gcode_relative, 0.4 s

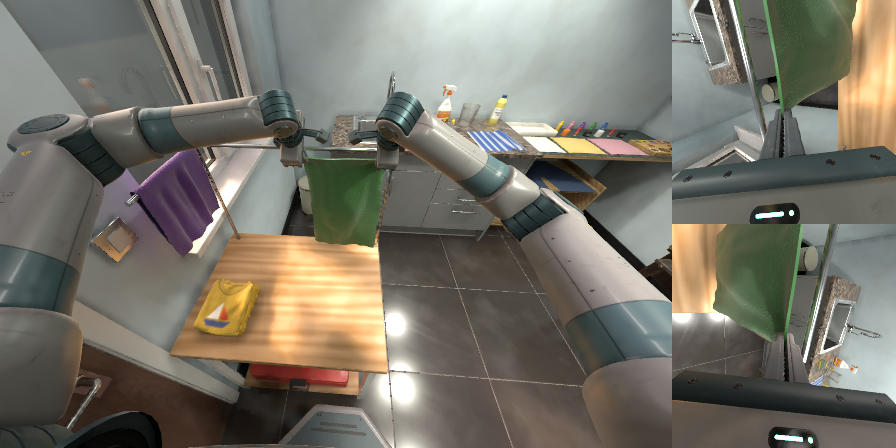R 771 -83 1275, 67 0 -74, 74 0 67, 3. L 771 153 1274, 67 0 -74, -74 0 -67, 3. Base. Head 4 45. Camera 137 6 1629, 70 5 -71, 7 -100 0

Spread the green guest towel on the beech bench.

T1 G91 G1 X2.0 Y0.0 Z-1.3 A0.0 B0.0 C0.0 S0.0
T2 G91 G1 X2.0 Y0.0 Z-1.3 A0.0 B0.0 C0.0 S0.0
